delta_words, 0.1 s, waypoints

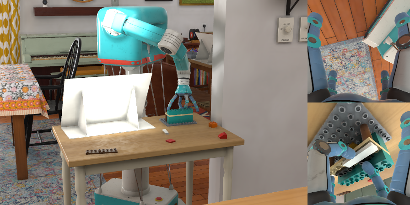R 149 539 2116, -2 94 -33, 30 -31 -90, 20, tips 0 -16 111, 79 0 120, 0 17 111, -79 0 120. L -78 863 2734, 5 100 -6, 78 -8 -62, 126, tips 0 73 123, 73 0 123, 0 -73 123, -73 0 123. Base. Camera 1339, 0 23 97, 100 0 0

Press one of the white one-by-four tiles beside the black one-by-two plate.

R up 2 away 2 ccw 1 tipright 1 close 1t500501500i508500496m500500500r492500496 L right 0 tipaway 0 B500500500
